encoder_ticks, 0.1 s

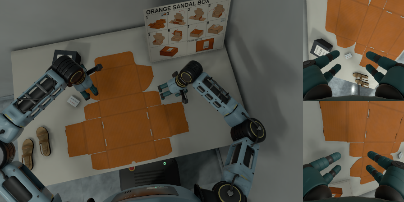R joints 54 40 -56 90 81 -89 -59, 495 -151 150, -8 32 -94, -15 93 33, 56, tips 19 -34 119, 19 38 123, -19 38 123, -19 -38 123. L joints 114 39 -112 90 104 -80 70, 538 186 288, 10 1 -100, -92 -37 -10, 55, tips 19 33 118, 19 -38 123, -19 -38 123, -19 38 123. Torso joints 721. Base. Camera 251 -38 1118, 22 -3 -98, -13 -99 0
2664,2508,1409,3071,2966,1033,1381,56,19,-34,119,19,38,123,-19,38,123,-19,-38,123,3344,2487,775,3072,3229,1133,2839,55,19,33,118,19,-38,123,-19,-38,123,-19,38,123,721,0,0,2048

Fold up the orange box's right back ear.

2631,2488,1428,3019,3008,1080,1307,43,19,-31,118,19,30,120,-19,30,120,-19,-30,120,3303,2508,749,3135,3158,1207,2608,34,19,28,117,19,-26,118,-19,-26,118,-19,26,118,720,0,0,2048
